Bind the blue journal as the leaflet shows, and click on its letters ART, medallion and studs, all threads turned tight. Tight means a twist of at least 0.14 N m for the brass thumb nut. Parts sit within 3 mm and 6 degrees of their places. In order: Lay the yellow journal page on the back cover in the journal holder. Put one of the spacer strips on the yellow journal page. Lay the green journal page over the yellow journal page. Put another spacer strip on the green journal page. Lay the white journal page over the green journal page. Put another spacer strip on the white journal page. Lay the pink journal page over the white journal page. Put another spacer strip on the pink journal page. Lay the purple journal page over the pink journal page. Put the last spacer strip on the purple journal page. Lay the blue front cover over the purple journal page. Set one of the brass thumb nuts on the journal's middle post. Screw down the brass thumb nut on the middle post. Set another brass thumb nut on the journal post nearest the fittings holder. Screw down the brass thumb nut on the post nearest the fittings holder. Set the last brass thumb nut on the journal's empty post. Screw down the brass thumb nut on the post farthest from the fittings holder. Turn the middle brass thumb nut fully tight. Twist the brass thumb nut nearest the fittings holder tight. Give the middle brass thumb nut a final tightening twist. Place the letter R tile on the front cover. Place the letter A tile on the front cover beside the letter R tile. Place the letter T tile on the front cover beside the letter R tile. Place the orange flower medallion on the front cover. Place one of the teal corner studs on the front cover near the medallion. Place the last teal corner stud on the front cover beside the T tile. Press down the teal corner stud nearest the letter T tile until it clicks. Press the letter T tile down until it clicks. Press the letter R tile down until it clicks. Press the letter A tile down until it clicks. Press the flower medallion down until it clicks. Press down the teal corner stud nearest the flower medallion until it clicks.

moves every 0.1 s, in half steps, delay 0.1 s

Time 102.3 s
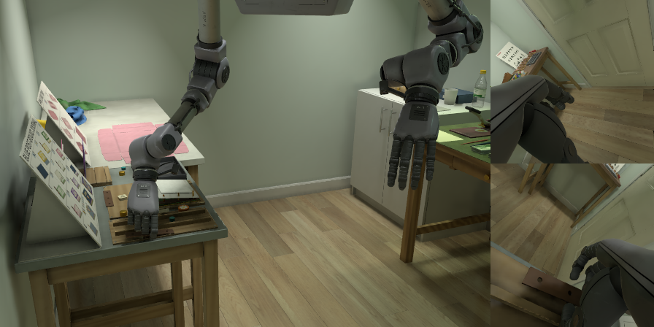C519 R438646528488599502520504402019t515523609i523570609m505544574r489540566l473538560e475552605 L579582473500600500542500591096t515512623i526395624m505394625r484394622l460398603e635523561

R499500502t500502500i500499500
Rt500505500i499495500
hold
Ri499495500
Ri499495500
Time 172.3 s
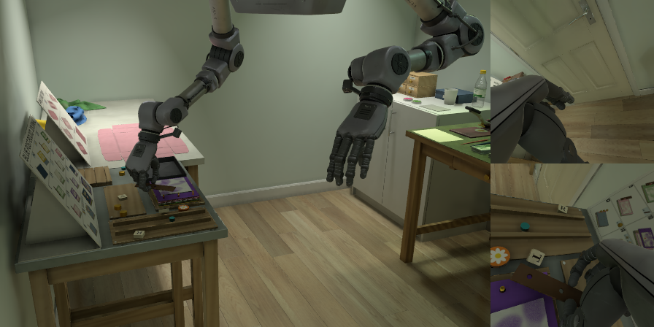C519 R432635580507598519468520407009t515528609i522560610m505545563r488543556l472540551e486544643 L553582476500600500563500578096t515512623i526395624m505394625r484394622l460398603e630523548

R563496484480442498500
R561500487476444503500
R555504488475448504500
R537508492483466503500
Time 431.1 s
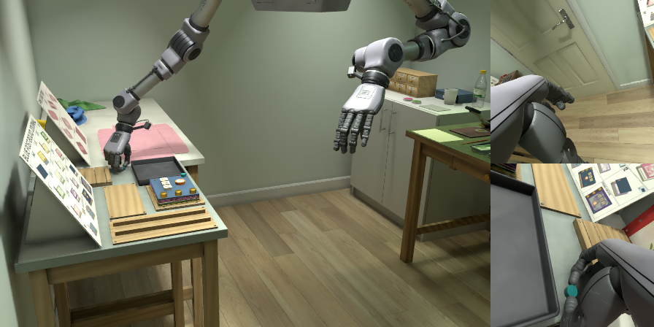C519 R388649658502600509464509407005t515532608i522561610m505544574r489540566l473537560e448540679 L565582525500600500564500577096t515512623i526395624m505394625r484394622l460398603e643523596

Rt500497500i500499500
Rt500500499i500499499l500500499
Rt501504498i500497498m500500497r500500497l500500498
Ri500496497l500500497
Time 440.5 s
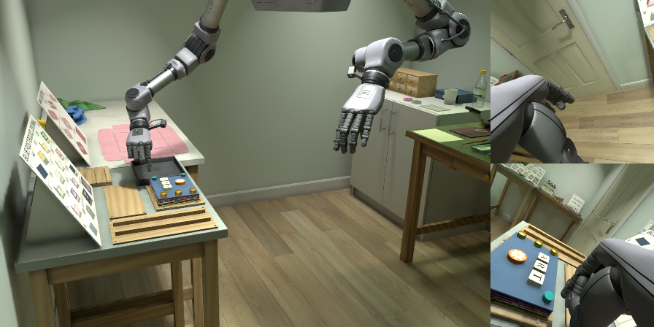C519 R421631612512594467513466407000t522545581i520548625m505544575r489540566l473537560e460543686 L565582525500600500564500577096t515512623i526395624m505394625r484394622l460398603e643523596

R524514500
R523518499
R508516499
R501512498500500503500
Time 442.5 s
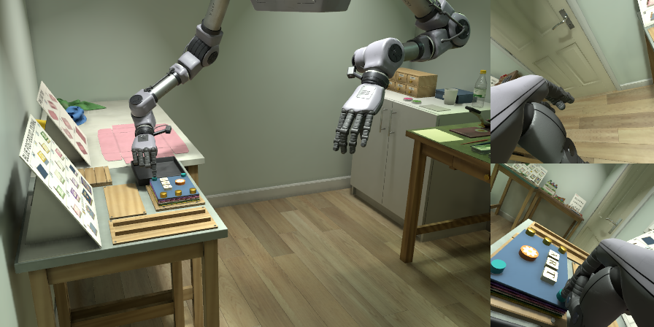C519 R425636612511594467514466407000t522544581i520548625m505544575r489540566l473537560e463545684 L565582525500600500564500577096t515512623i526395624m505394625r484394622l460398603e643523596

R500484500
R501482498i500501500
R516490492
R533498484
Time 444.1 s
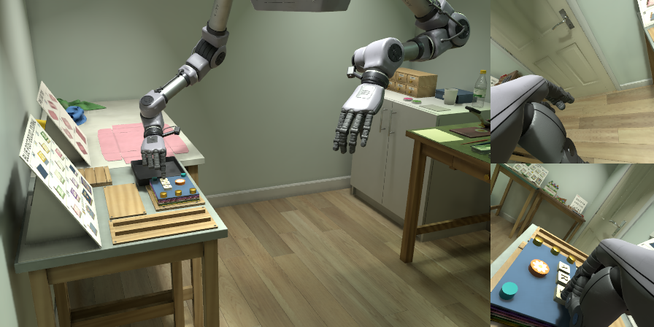C519 R433636608511594467514465407000t522544580i520546624m505544575r489540566l473537560e469547684 L565582525500600500564500577096t515512623i526395624m505394625r484394622l460398603e643523596

Ri500502501
R505522503
R506522502
hold
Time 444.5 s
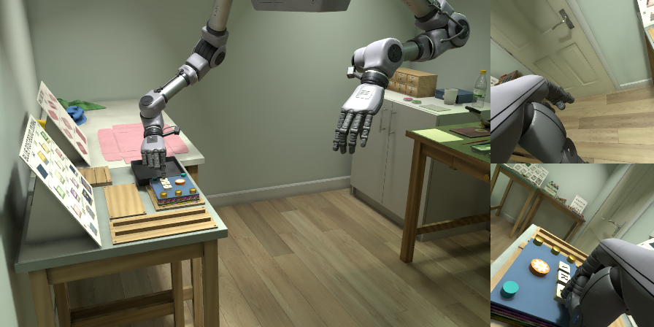C519 R433636609511594467514465407000t522544580i520547625m505544575r489540566l473537560e469547684 L565582525500600500564500577096t515512623i526395624m505394625r484394622l460398603e643523596

R506520502
R506514499
R504506498
R502498497
R502490497
R501484498
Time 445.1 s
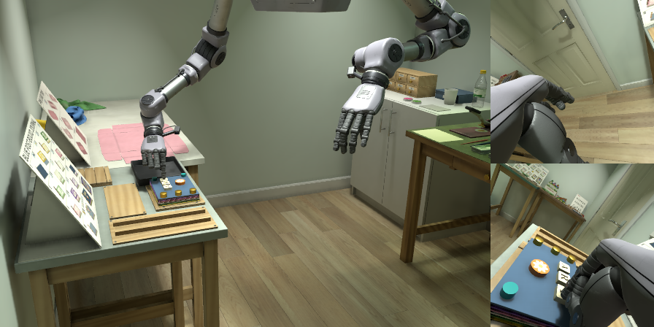C519 R434635608511594467514466407000t522544580i520548625m505544575r489540566l473537560e470546685 L566581525500600500564500577096t515512623i526395624m505394625r484394622l460398603e643523596

R501484496i500499500
R507490476
R515498454
R515506459
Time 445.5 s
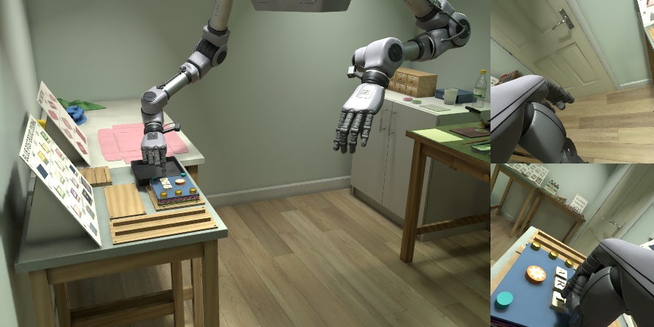C519 R435633603511594468514466407000t522544580i520547625m505544575r489540566l473537560e472548684 L565581525500600500564500577096t515512623i526395624m505394625r484394622l460398603e643523596

R507512480
R502512497
R501512498
R500514503
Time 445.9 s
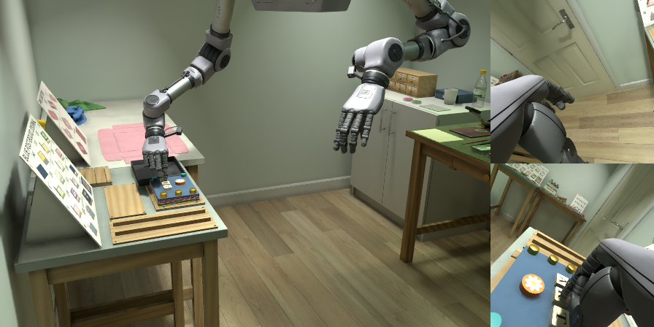C519 R436635601511594468514466407000t522544580i520547625m505544575r489540566l473537560e473550681 L565581525500600500564500577096t515512623i526395624m505394625r484394622l460398603e643523596

R502514504
R503520507
R504524505
hold
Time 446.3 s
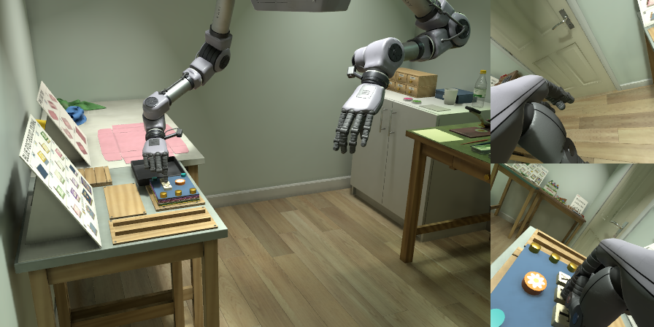C519 R436636601511594467514465407000t522544580i520548625m505544575r489540566l473537560e473550680 L565582525500600500564500577096t515512623i526395624m505394625r484394622l460398603e643523596

R504522505
hold
Ri500499499
Ri500498499
hold
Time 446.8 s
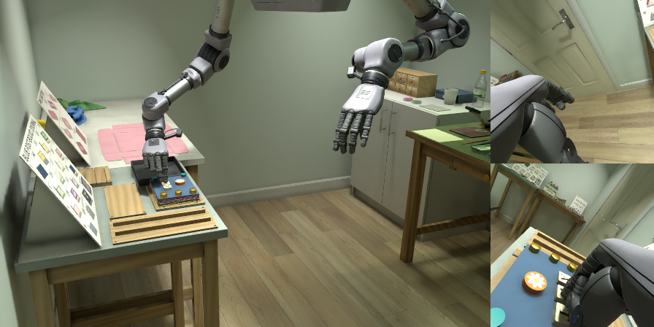C519 R436636601512593466514465407000t522544580i521548625m505544575r489540566l473537560e473550680 L565582525500600500564500577096t515512623i526395624m505394625r484394622l460398603e643523596

Ri500497499
R503514502i500496499
R502506501
R500498500
R500492500i500497499
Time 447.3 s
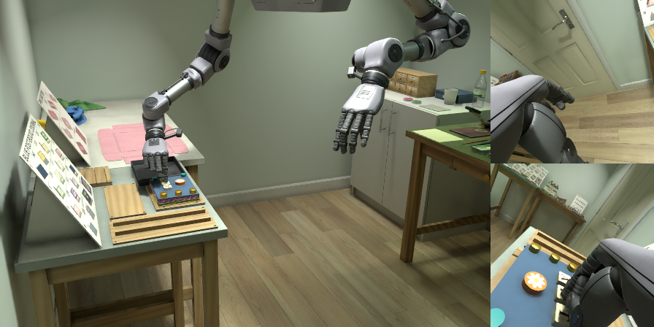C519 R436636601511594467514466407000t522544580i520546624m505544575r489540566l473537560e473550680 L565582525500600500564500577096t515512623i526395624m505394625r484394622l460398603e643523596

R500484500
R502482494500500500500i500501500
R509490474
R517500456
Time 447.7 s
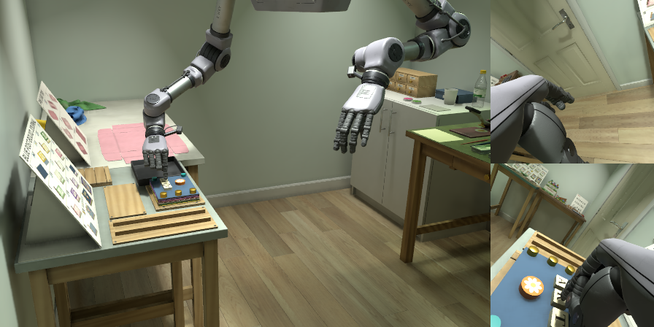C519 R436633600511594468514466407000t522544580i520545624m505544575r489540566l473537560e474550681 L565581525500600500564500577096t515512623i526395624m505394625r484394622l460398603e643523596

R515508462
R506512482
R501512496
R501510498
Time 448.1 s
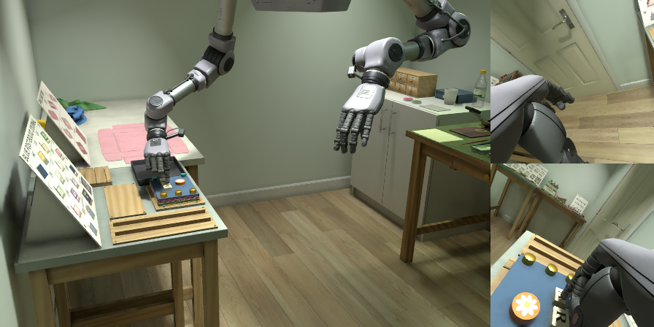C519 R439635593511594467514466407000t521544580i520545624m505544575r489540566l473537560e477552676 L565581525500600500564500577096t515512623i526395624m505394625r484394622l460398603e643523596

R500512503
R501516506
R501518506i500501500
R503522507
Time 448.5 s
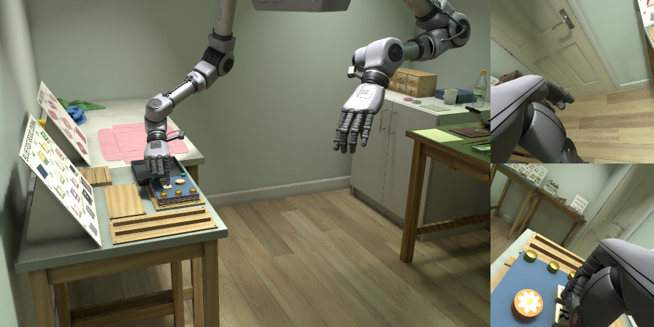C519 R439636593511594467513465407000t521544580i520545624m505544575r489540566l473537560e476552675 L565582525500600500564500577096t515512623i526395624m505394625r484394622l460398603e643523596

R504524505
hold
hold
R502514504
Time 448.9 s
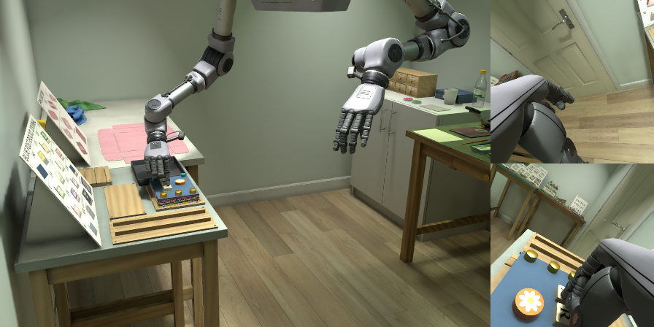C519 R439636593512593466514465407000t521544580i520545624m505544575r489540566l473537560e476552675 L565582525500600500564500577096t515512623i526395624m505394625r484394622l460398603e643523596

R502504501
R500498500i500501500
R498490499
R498484499
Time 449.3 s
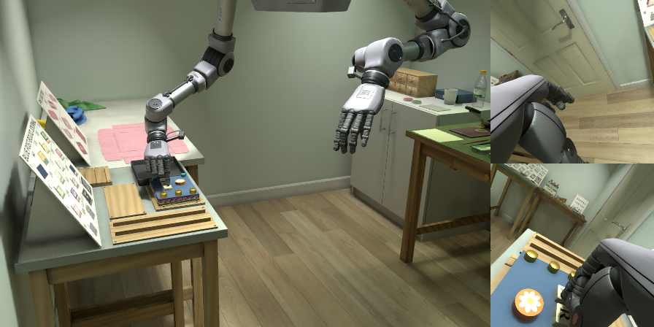C519 R439635593511594467513466407000t521544580i520545624m505544575r489540566l473537560e477553676 L565581525500600500564500577096t515512623i526395624m505394625r484394622l460398603e643523596

R502482504
R515490520i500501500
R528498540
R536502550
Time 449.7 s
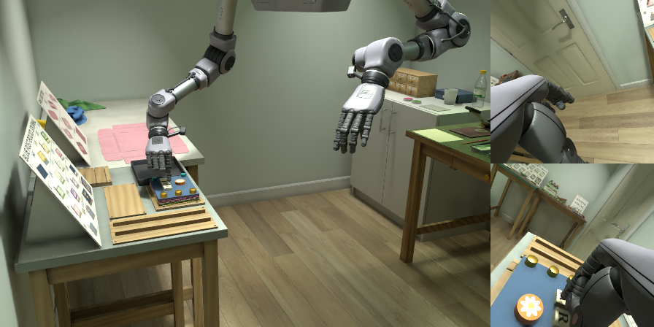C519 R442633598511594468514466407000t521544580i520545624m505544575r489540566l473537560e479550681 L565581525500600500564500577096t515512623i526395624m505394625r484394622l460398603e643523596

R534502546
R521506529
R510512514
R502512504
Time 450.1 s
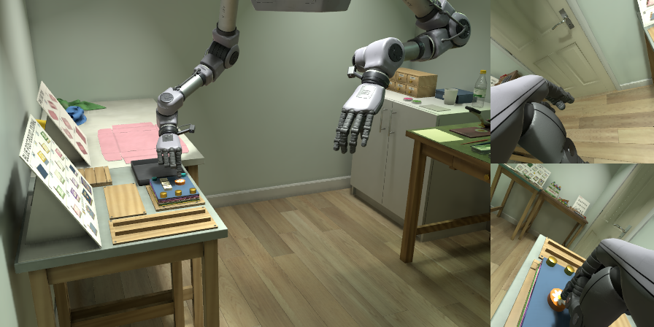C519 R447634605511594467514466407000t521544580i520545624m505544575r489540566l473537560e481548687 L565581525500600500564500577096t515512623i526395624m505394625r484394622l460398603e643523596

R502510501
R502512501
R502516501
R502516504i500501500
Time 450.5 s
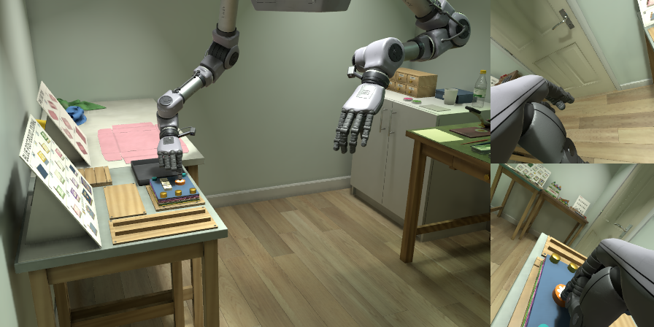C519 R447636605511594467513466407000t521544580i520545624m505544575r489540566l473537560e481548686 L565582525500600500564500577096t515512623i526395624m505394625r484394622l460398603e643523596

R502520504
R502520504
hold
hold
R503512502
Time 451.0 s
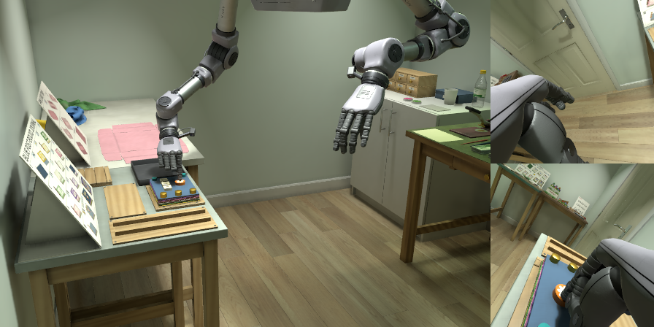C519 R447636605512593466513465407000t521544580i520545624m505544575r489540566l473537560e480548686 L565582525500600500564500577096t515512623i526395624m505394625r484394622l460398603e643523596

R502504501
R501496498i500501500
R501490498
R500484497
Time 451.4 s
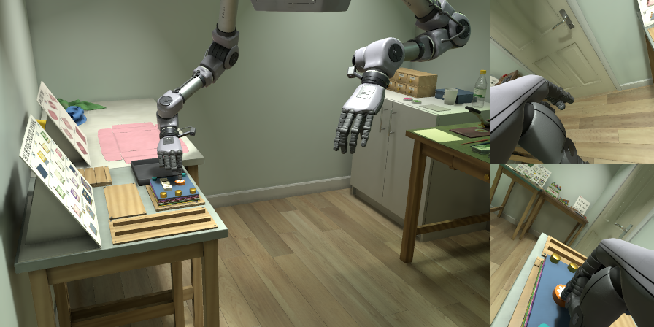C519 R447635605511594467513466407000t521544580i520545624m505544575r489540566l473537560e481548687 L565582525500600500564500577096t515512623i526395624m505394625r484394622l460398603e643523596

R499484504i500501500
R502490528
R502498553
R502500566
